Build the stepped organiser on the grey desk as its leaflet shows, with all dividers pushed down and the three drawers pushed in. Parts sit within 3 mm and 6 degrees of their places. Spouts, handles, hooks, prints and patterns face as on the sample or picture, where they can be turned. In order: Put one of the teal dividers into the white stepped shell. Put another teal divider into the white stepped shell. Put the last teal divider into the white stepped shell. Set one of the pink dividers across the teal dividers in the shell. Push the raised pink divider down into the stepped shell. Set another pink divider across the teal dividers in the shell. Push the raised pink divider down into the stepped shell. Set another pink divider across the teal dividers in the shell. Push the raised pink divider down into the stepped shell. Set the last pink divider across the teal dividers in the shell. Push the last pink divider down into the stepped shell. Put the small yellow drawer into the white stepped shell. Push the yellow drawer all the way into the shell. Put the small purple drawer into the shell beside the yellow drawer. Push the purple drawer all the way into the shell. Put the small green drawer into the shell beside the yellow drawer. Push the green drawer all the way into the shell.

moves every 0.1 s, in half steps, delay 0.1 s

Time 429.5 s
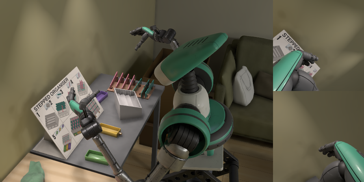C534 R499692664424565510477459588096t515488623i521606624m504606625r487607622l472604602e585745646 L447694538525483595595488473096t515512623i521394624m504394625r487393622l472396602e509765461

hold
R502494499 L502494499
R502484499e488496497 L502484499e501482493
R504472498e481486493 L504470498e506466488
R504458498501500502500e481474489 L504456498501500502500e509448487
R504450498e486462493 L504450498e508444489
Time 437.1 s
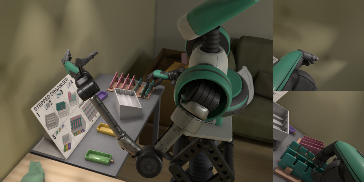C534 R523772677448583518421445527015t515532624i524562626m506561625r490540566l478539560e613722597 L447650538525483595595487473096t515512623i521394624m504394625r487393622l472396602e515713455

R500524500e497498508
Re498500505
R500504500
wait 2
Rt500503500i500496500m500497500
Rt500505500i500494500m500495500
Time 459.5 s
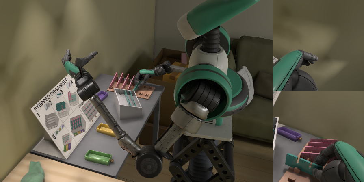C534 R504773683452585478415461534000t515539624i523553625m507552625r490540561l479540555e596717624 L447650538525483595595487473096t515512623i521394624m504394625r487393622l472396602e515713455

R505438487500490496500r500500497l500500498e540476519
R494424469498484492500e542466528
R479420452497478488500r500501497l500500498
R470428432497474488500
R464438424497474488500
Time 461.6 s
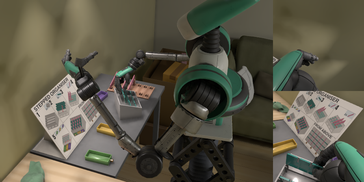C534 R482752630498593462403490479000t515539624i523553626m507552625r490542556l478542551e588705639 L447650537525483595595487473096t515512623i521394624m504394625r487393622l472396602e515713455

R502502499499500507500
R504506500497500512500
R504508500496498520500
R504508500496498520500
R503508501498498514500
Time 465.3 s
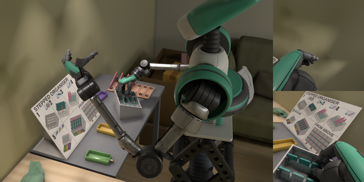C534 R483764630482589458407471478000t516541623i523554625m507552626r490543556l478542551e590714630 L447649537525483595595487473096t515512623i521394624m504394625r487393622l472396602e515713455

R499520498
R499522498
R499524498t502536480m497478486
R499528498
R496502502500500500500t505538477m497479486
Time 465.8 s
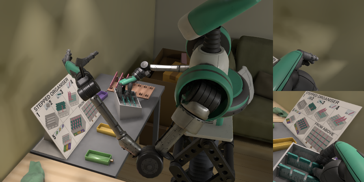C534 R483765630480589458407469479000t516541623i523554625m507552626r490543556l478542551e590714629 L447649537525483595595488473096t515512623i521394624m504394625r487393622l472396602e515713455

R497500499501500497500
hold
hold
R500504500
hold
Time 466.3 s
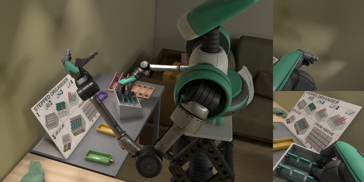C534 R482765630481589458407470479000t516541623i523554625m507552626r490543556l478542551e590714629 L447649538525483595595487473096t515512623i521394624m504394625r487393622l472396602e515713455

Rt505536479i495480490m497480487
R499504498501500497500t502519492i498490496m499490495
Rt499500500i499500500m499500500
R501502497t499499500i498501500m499501500
Rt499498500i499501500m499502500
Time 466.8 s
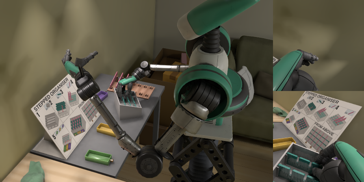C534 R483765630481589458407470479000t516539624i524555626m507553627r490543556l478542551e590714630 L447649538525483595595487473096t515512623i521394624m504394625r487393622l472396602e515713455

R502504499i500502499m500502499
Rt500497499i500503499m500503499
R502494499t500492500i500506499m500510498r500500503l500500502
R500480500t499489501i500506499m500511498r500498506l501498505
R502466508504502498500t499487502i500503500m499511498r500499503l500499503
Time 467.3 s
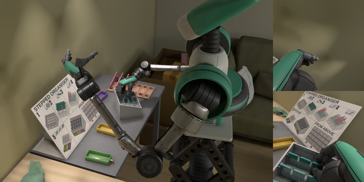C534 R483764630481589459407470479005t516539622i523561625m507557625r490543558l478542552e591714630 L447650538525483595595487473096t515512623i521394624m504394625r487393622l472396602e515713455

R502456519508506498500t498488502r500498505l501498505
R507462539517514499500t499494502i500499501m499506501r500498504l500499504
R512474558524520500500t500502500m500499501r500499504
R515488573528524498500t500505500m501496501
R516494575528524498500m501495501r500500502l501500501
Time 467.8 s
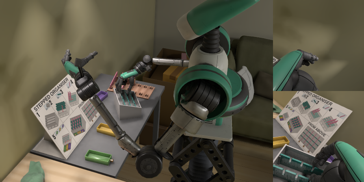C534 R485756639478594473405473485022t515527625i523562626m506566625r490540565l478539559e598708635 L447650537525483595595487473096t515512623i521394624m504394625r487393622l472396602e515713455

R515500573529524495500t500503500
R515500573531524494500
R513502574530526492500
R512504572528526493500
R512508572527526492500
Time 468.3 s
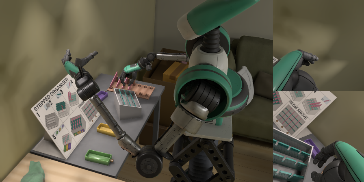C534 R488756657479598499402479499015t515531624i523562626m507562626r490540566l479539559e602704637 L447650538525483595595487473096t515512623i521394624m504394625r487393622l472396602e515713455

R511510570528526489500
R511510570527526487500
R510514568527526487500
R509518565524526486500
R509524556523524487500
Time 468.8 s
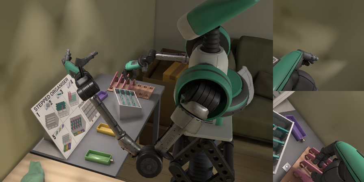C534 R491759676490596524403486517015t515532624i523562626m507562626r490540566l479539559e600706635 L447650538525483595595487473096t515512623i521394624m504394625r487393622l472396602e515713455

R506526539517518490500
R502530519510510493500
R502524504
hold
R500502500
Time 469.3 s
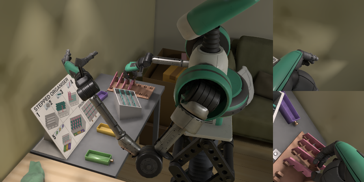C534 R493765685502593536405490529015t515532624i523562626m507562626r490540566l479539559e594711632 L447650538525483595595487473096t515512623i521394624m504394625r487393622l472396602e515713455

R500500500
hold
R500502500
R503508501501502502500
R505514502499504503500
R504520500
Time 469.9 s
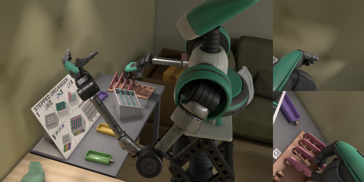C534 R493766686501593536405490529015t515532624i523562626m507562626r490540566l479539559e594712632 L447650538525483595595487473096t515512623i521394624m504394625r487393622l472396602e515713455

R503524501
R500522500
R500518500
hold
hold
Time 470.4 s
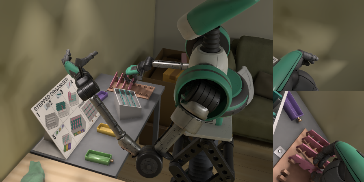C534 R494771686501593536405490531015t515532624i523562626m507562626r490540566l479539559e593713630 L447650538525483595595487473096t515512623i521394624m504394625r487393622l472396602e515713455

hold
R500500500
Ri500499500m500499500
Rt500505500i500494500m500494500
hold
Rt500505500i500494500m500494500
Rt500505500i500494500m500494500
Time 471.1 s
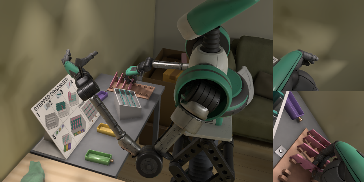C534 R494772686501593536405490531005t515536625i523556626m507556626r490540566l479539559e593713630 L447650538525483595595487473096t515512623i521394624m504394625r487393622l472396602e515713455

Rt500505500i500494500m500494500
Rt500503500
Rt501507497i499496498m499496497r500500499
R500500500t502515494i498494496m499494495r500500497l500500497
Rt502520491i498492495m499492494
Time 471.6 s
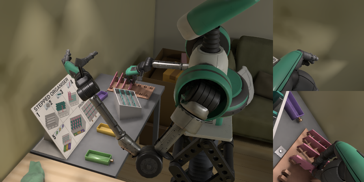C534 R494772686501593536405490531000t515538624i524552626m506553625r490540565l479539559e593713630 L447650537525483595595487473096t515512623i521394624m504394625r487393622l472396602e515713455

Rt502519492i498492496r500500497
R500490500t502518493i498491497m499491496r500500497l501501498
R500476500l501501498
R500464500500494500500r500500497l501501498
R502458495500486500500i498490496r500500497l500500498
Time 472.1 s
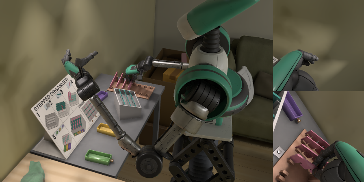C534 R494768686501593536405489529000t515539624i524553626m506553625r490540561l479540555e594712631 L447650538525483595595487473096t515512623i521394624m504394625r487393622l472396602e515713455

R503458488500474500500
R503462479500466500500r500501497l500500498
R501466471500462500500
R501470464500462500500
R501474460498460501500i497491496r500501499l500501499
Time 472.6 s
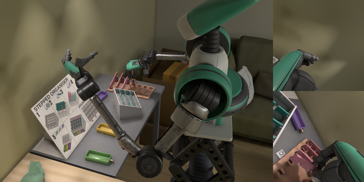C534 R494759680491593535401490502000t515539624i525552625m506553625r490541557l479540552e601700640 L447650538525483595595487473096t515512623i521394624m504394625r487393622l472396602e515713455

R503478459498460501500
R503480459500462500500
R501482460500462500500r500501499l500501499
R501484460499460498500
R501484460499460498500
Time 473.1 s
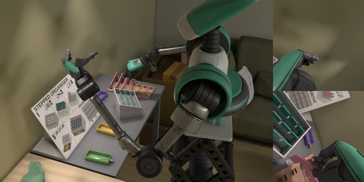C534 R493754670481593531405490472000t515539624i524552625m506553625r490542557l478542551e604689646 L447650538525483595595487473096t515512623i521394624m504394625r487393622l472396602e515713455

R502486457497460499500
R502486457498460501500
R502488457498460501500
R499488456500460500500
R499488456500460500500
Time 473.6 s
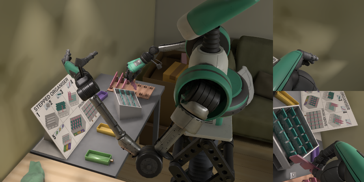C534 R493751659472593522420490441000t515539624i524552625m506553625r490542556l478542551e604684648 L447650538525483595595487473096t515512623i521394624m504394625r487393622l472396602e515713455

R499488456500460500500
R501490455500460500500
R501490455500460500500
R499492456499460498500
R499492456497460499500
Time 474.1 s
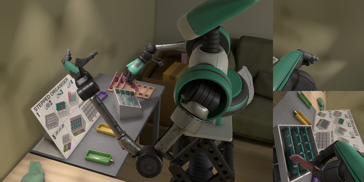C534 R493749647466593512445491417000t515539624i524552625m506553625r490542556l478542551e601687648 L447650538525483595595487473096t515512623i521394624m504394625r487393622l472396602e515713455

R498494454498462501500
R498494454500462500500
R498496454500460500500e469506504
R499494456500460500500
R498498454500460500500
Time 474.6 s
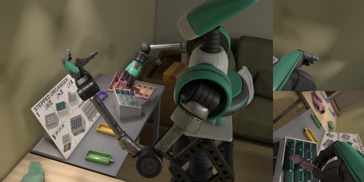C534 R493747634464593499480491403000t515539624i524552625m506553625r490542556l478542551e593690649 L447650538525483595595487473096t515512623i521394624m504394625r487393622l472396602e515713455

R498498454499460498500
R498502454499460498500
R498504454500460500500
R499510456500462500500
R498514463500464500500
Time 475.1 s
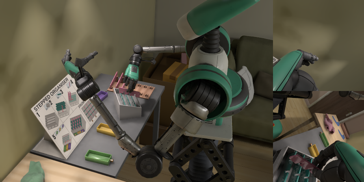C534 R492748623467593487514491401000t515539624i524552625m506553625r490542556l478542551e583695647 L447650538525483595595487473096t515512623i521394624m504394625r487393622l472396602e515713455

R499520474500470500500
R499522485500482500500
R502518495500492500500
hold
hold
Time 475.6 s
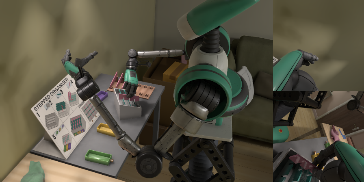C534 R492753619469593482528491405000t515539624i524552625m506553625r490542556l478542551e578699644 L447650538525483595595487473096t515512623i521394624m504394625r487393622l472396602e515713455

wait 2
R500500500
R500504500
R502508499499502503500
R501510497498504505500
R502510499
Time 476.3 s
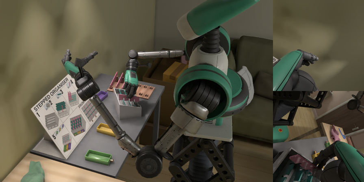C534 R492754619468593482527491404000t515539624i524552625m506553625r490542556l478542551e578699644 L447650538525483595595487473096t515512623i521394624m504394625r487393622l472396602e515713455

R502510499500502504500
R500510500
R500512500
R500512500
R502514499
